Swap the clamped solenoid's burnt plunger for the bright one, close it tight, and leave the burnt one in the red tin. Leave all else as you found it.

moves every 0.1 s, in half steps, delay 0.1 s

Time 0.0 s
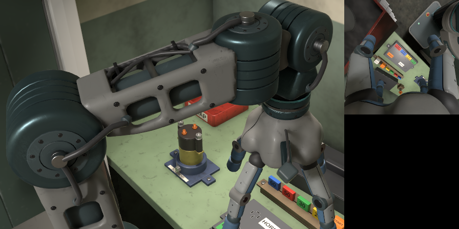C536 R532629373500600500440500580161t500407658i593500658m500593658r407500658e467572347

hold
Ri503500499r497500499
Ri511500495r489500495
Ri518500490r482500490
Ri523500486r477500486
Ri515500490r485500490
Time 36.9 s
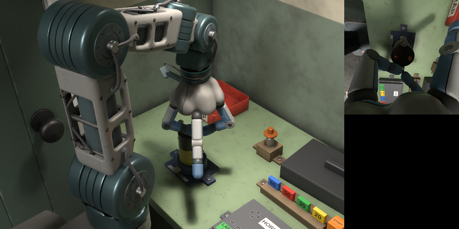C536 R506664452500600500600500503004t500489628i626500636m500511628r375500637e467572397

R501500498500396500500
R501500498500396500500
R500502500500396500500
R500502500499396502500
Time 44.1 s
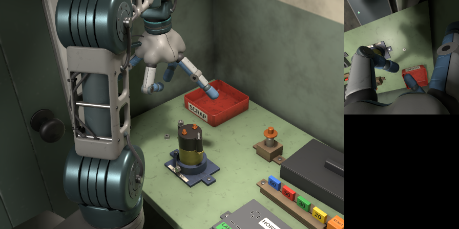C536 R488651484500600500550500587022t500480627i624500638m500520627r376500638e468574416

R514500475500580500500
R512500473499580502500
R512500473499580502500
R513500472500580500500
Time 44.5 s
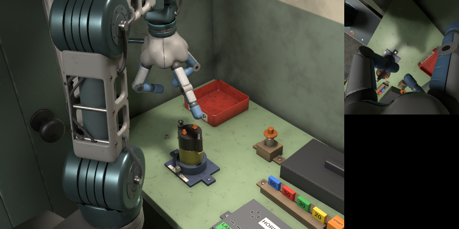C536 R490651478500600500590500545022t500480627i624500638m500520627r376500638e468573411

R512500473500580500500
R510500472500580500500
R513500472500580500500
R513498472500580500500
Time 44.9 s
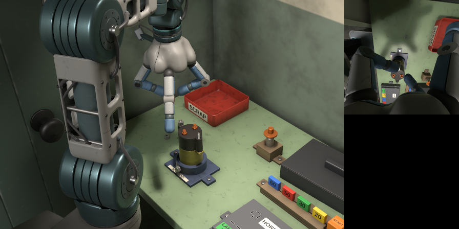C536 R493651472500600500599500487022t500480627i624500638m500520627r376500638e465572407

R512498473498580499500
R512504473497580500500
R511512475499578502500
R510520479500560500500
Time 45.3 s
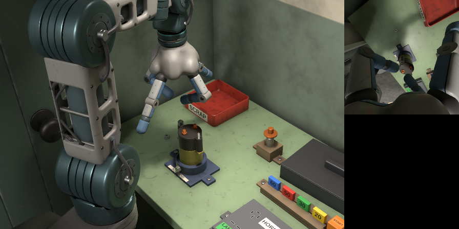C536 R495652467500600500576500435022t500480627i624500638m500520627r376500638e462572405

R505526488500532500500
R500522497500510500500
R500512500
hold
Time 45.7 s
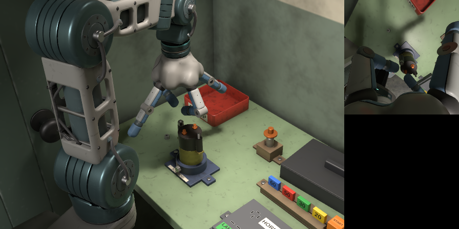C536 R496656465500600500560500420022t500480627i624500638m500520627r376500638e461572405

hold
hold
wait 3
R500512500500496500500
R500524500501494498500
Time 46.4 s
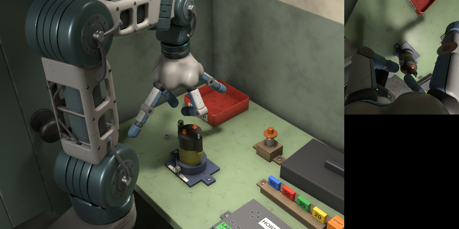C536 R496656465500600500560500420022t500480627i624500638m500520627r376500638e461572405

R500530500501494498500
R500528500
R501526498
R501522498
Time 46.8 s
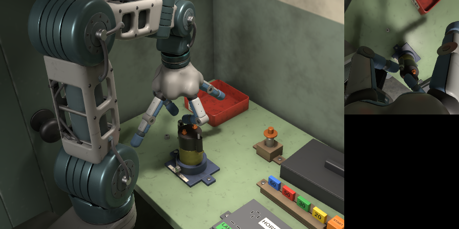C536 R496663465500600500563500422022t500480627i624500638m500520627r376500638e462572406

R500512500
hold
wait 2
Rt500505500m500495500
hold
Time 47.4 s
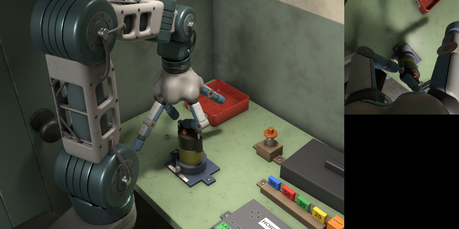C536 R496665465500600500563500422022t500480627i624500638m500520627r376500638e462572407

Rt500505500m500495500
Rt500505500m500495500
Rt500505500m500495500
Rt500505500m500495500
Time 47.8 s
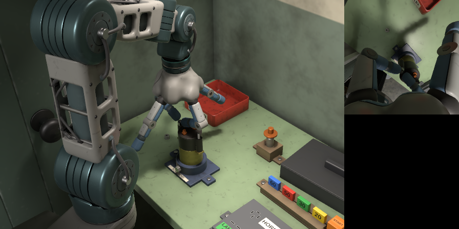C536 R496665465500600501563500422010t500486628i624500638m500515627r376500638e462572407

Rt500505500m500495500
Rt500500499m500500499
Rt500502497i498500501m500497496r502500502
Ri496500504m500496496r505500504
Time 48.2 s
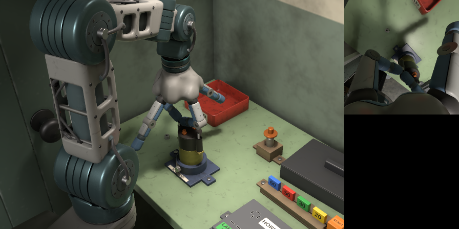C536 R496664465500600501563500422004t500489629i624500638m500512629r376500638e462572407

Ri494500505r505500505
Rt500503498i494500505r506500505
Ri494500505m500495496r507500505
Rt500504497i493500505r505500504
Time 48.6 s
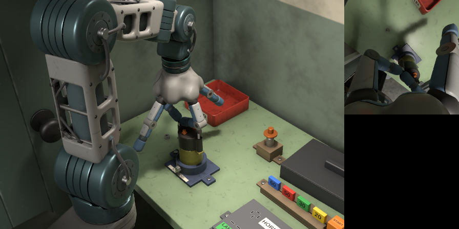C536 R496665465500600500563500422004t500489627i618500643m500512627r381500643e462572407

Ri493500505m500494495r506500505
Rr507500505
R501500498500490500500i494500504m500493494r505500503
R501500498500474500500t500505496i494500504r502500501
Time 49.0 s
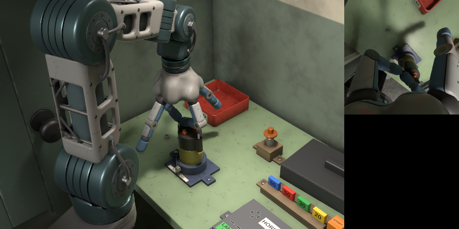C536 R496665465500600500563500422004t500489628i611500648m500512628r388500648e462572407

R501500498500464500500i494500504m500492494r503500502
R501502498500460500500i495500503m500492493r506500504
R501502498500444500500
R501502498500416500500
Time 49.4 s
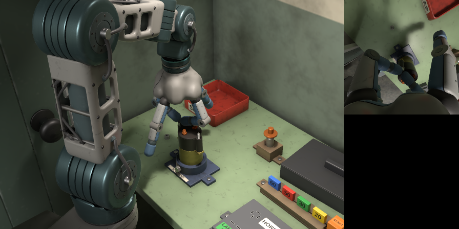C536 R496665465500600501579500438004t500489628i605500653m500511628r393500651e463572406

R501502498500396500500i498500501
R501502498500388500500
R501502498500386500500
R501502498500388500500i498500501
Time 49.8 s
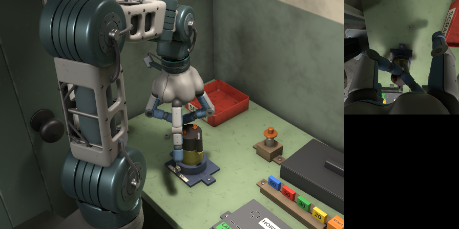C536 R496665465500600501600500502004t500489628i602500654m500512628r397500654e466572404

R503502500500388500500
R503502500499388502500
R503502500500388500500
R503502500500388500500i498500501
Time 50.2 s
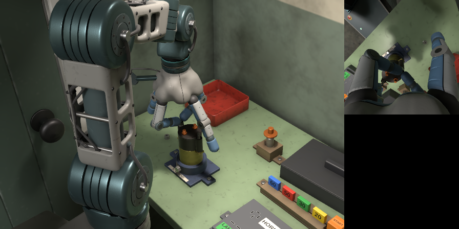C536 R496664465500600500567500574004t500489628i601500654m500511628r397500654e470572403

R503502500500386500500
R504502501500386500500
R504502501500388500500
R504502501500388500500
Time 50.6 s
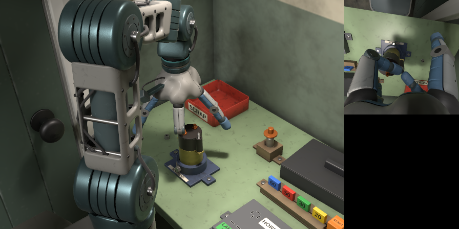C536 R496664464500600500491500600004t500489628i600500655m500512628r397500654e473573401

R504502501500388500500
R503502503500388500500
R503502503500388500500
R503502503500388500500
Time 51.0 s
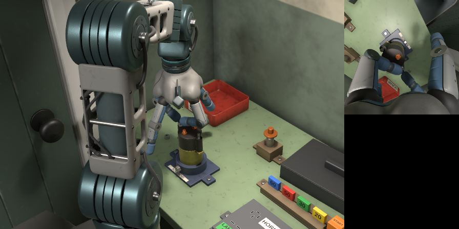C536 R496664464500600500422500562004t500489628i599500655m500512628r397500654e476573400

R503502503500388500500
R503502503500386500500
R502502501500386500500
R500502503500388500500
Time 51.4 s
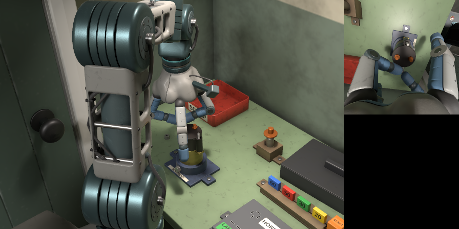C536 R496664464500600499401500486004t500489628i599500655m500512628r397500654e478573400

R500502503500412500500
R500502503500454500500
hold
hold
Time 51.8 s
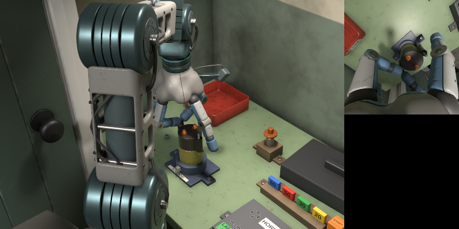C536 R496664464500600499426500432004t500489628i599500655m500512628r397500654e479574400

hold
R500500500
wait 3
R499502502t500503497m500495495
R499502502500504500500t500501499m500499499
Rt500498500m500502500
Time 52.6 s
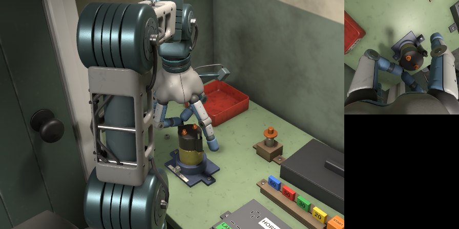C536 R496664464500600499426500432004t500489628i599500655m500512628r397500654e479574399

R499502502500510500500t500496500m500504500
R500502500500546500500t500491500i505500498m500509500r496500498
R502500501500586500500t500492500i514500492r489500493
R502500501500606500500i518500488r489500493
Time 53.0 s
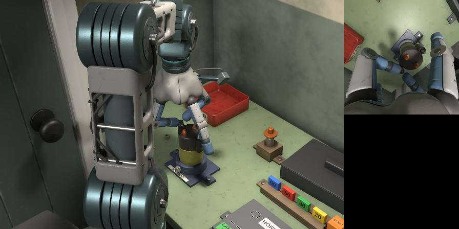C536 R496665464500600499413500451016t500483627i602500654m500517627r395500653e478574400

R500500500500610500500i514500490m500502500r486500489
R500500500500610500500
R500500500500610500500i506500495r491500492
R500500500500610500500i505500495
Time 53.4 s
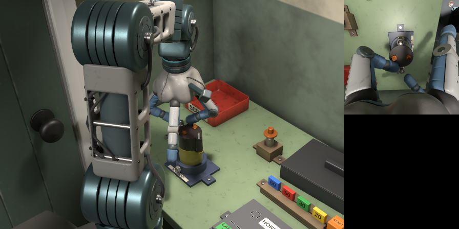C536 R496665465500600500404500528022t500479628i618500644m500521627r380500642e477573400

R500500500500610500500i505500495
R500500500500610500500
R500500500500610500500r499500499
R500500500500610500500
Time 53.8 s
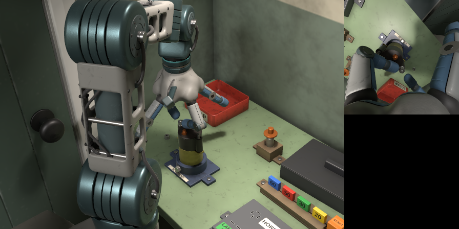C536 R496665465500600500454500589022t500479627i623500639m500521627r377500639e475573401

R500500500500610500500
R500500500500608500500i501500500
R500500497500608500500
R501500498500610500500
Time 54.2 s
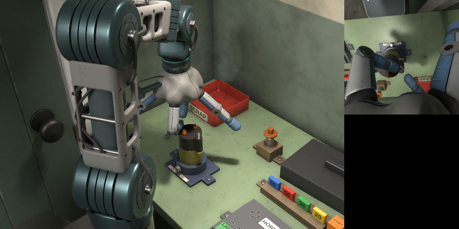C536 R496665465500600500531500595022t500479627i624500638m500521627r376500638e472573402

R500500500502610501500
R500500500502610501500
R500498500500610500500
R500500500500608500500
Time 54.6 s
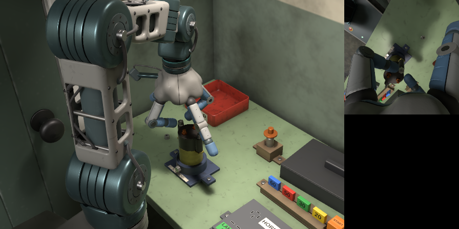C536 R496665464500600501590500543022t500479627i624500638m500521627r376500638e468572403

R500500500500608500500
R500500500500610500500
R500500500500610500500
R500500500500608500500
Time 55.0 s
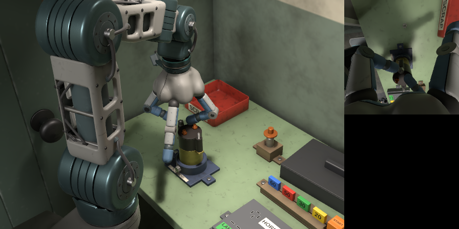C536 R496665465500600500594500465022t500479627i624500638m500521627r376500638e464572406

R500500500500608500500
R500500500500610500500
R500500500500602500500
R500498500500564500500
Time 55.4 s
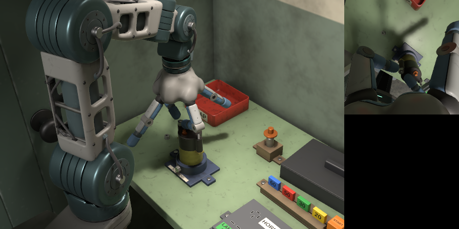C536 R496665465500600500541500409022t500479627i624500638m500520627r376500638e460572408

R500498500500524500500
R500500500
hold
hold
Rt500505500m500495500
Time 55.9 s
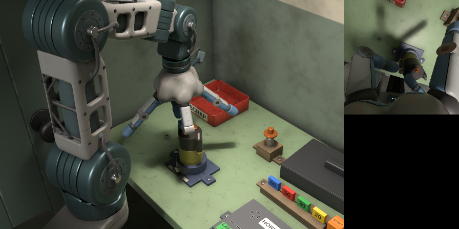C536 R496665465500600500522500403022t500479627i624500638m500520627r376500638e459572409

hold
Rt500505500m500495500
Rt500505500m500495500
Rt500505500m500495500
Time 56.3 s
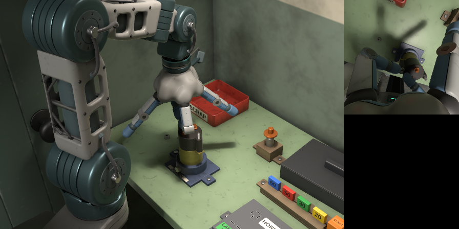C536 R496665465500600500523500403012t500485627i624500638m500516627r376500638e459572409

Rt500505500m500495500
Rt500505500m500495500
Rt500501499m500499499
Rt500501497i497500502m500497496r502500502
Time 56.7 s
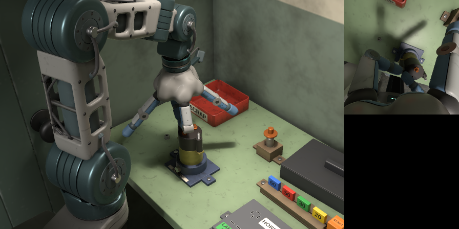C536 R496664465500600500523500403004t500489629i624500638m500512628r376500638e459572409

Ri495500504r504500504
R500502500500476500500t500503498i494500505m500496497r505500505
R500500500500434500500i494500505r505500504e516500487
R500500500500402500500i493500505m500495498r505500504
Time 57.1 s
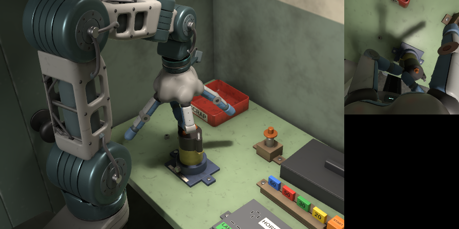C536 R496665465500600500535500406004t500489627i619500642m500512627r380500642e459572409

R500502500500390500500i493500505m500495497r505500504
R501502498500390500500i493500505r507500505
R501502498500390500500i494500504m500495496
R501502498500390500500i494500504
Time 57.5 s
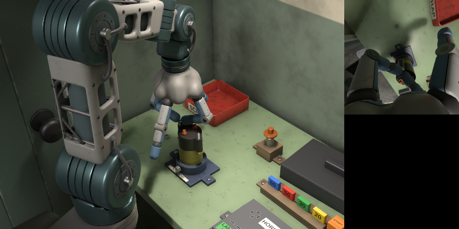C536 R496664465501600500591500458004t500489628i611500648m500512628r387500647e463572406

R501502498500390500500i494500504r505500503
R501502498500390500500t500504497i494500504r505500503
R501502498499390502500i495500503m500494495r506500503
R503502500499390502500i495500502r506500504
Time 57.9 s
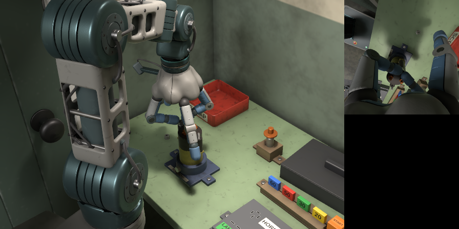C536 R496664465501600501593499537004t500489628i604500652m500512628r392500651e467572404

R503502500500390500500i496500502r507500504
R503502500500390500500i496500502r506500503
R503502500500390500500r503500501
R503502500500390500500i497500501r503500501
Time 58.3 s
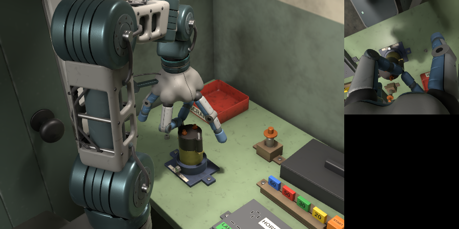C536 R496664464500600500538500593004t500489628i600500655m500512628r400500655e470572402

R504502501500390500500
R504502501499390502500
R503502503500390500500
R503502503500390500500
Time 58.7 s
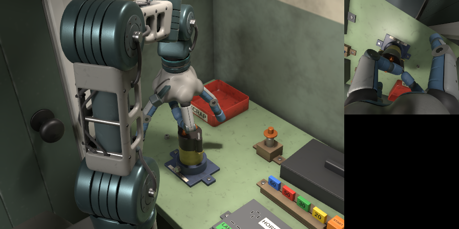C536 R496664464500600500459500591004t500489628i597500656m500512627r402500655e473573401

R503502503500390500500
R503502503500390500500
R503502503500390500500
R503504503500390500500
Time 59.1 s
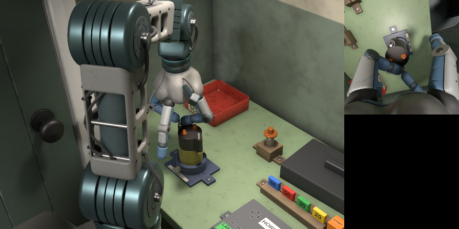C536 R496664464500600500406500534004t500489628i597500656m500512628r402500655e476573400

R500504503500390500500
R500502503500390500500
R500502503500390500500
R500504503500412500500
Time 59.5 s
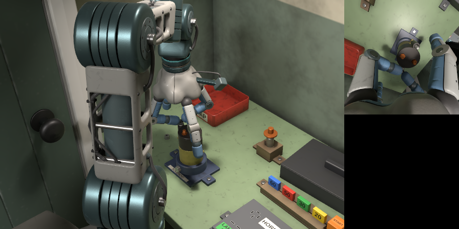C536 R496664464500600499410500456004t500489627i597500656m500512627r402500655e478574400

R500504503500456500500
R500504503500488500500
hold
hold
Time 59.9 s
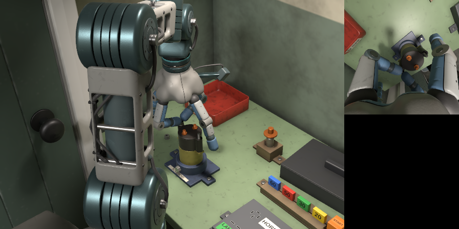C536 R496664464500600500427500431004t500489627i597500656m500512627r402500655e478574400

R500500500500500500500
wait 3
R499502502500504500500
Rt500501499m500498498
R499504502500504500500t500499500m500501500
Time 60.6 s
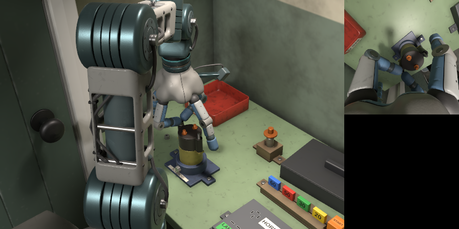C536 R496664464500600500427500432004t500489628i597500656m500512627r402500655e478574399

R499504502500512500500t500497500m500503500
R499502502500548500500t500495500m500505500
R502502501500586500500t500490501i511500494m500510501r489500494
R502500501500606500500t500492500i518500490m500507500r482500490
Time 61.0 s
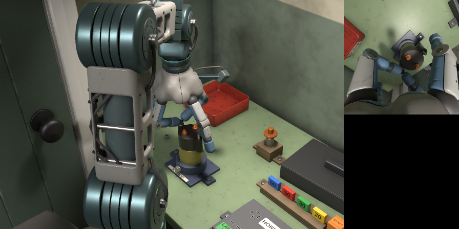C536 R496665465500600500417500444009t500486627i597500656m500514627r402500655e478574400

R500500500500610500500t500496500m500504500r482500489
R500500500500610500500i516500489r486500490
R500500500500610500500i511500491r491500493
R500500500500610500500i508500493r494500494
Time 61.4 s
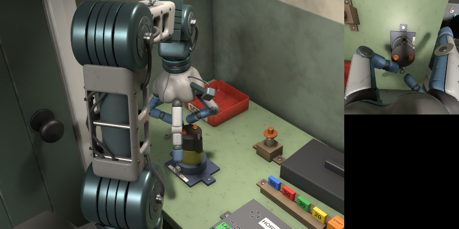C536 R496665465500600500402500518023t500479627i615500646m500521627r383500644e477573400

R500500500500610500500i505500496r496500496
R500498500500610500500
R501498498500610500500
R501500498500610500500r499500499
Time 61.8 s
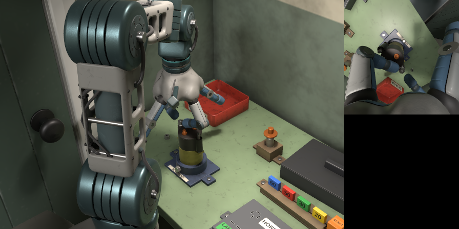C536 R496665465500600500445500584022t500479627i624500638m500521627r377500639e474573401

R500500500500610500500
R500500500500608500500
R500500500502608501500
R500500500502610501500
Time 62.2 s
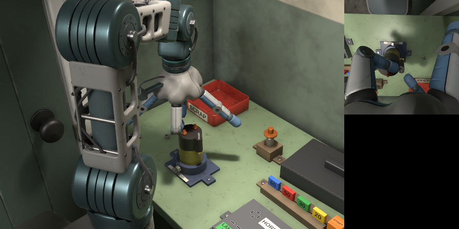C536 R496665465500600500522500598022t500479627i624500638m500521627r376500638e471573402

R498500499500610500500
R500500500500610500500
R500500500500608500500
R500500500500608500500
